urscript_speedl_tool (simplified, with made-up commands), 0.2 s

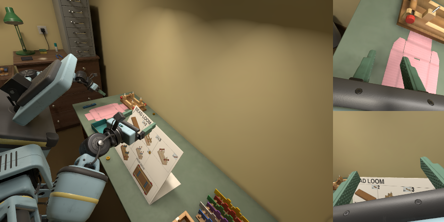R -59 387 513, 54 7 84, 84 3 -55, 110. L -459 665 1188, 54 77 36, 70 -16 -70, 46. Base. Camera 770, 6 55 83, 99 -11 0

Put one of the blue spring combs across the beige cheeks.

right: speedl(in_tool([0.000, 0.000, 0.000, 0.00, 0.00, 0.00]), a=5)
right: rq_move(0)
left: speedl(in_tool([-0.172, -0.046, -0.148, 0.23, -0.23, 0.12]), a=5)
left: rq_move(149)
set_base([0.000, 0.000, 0.00])
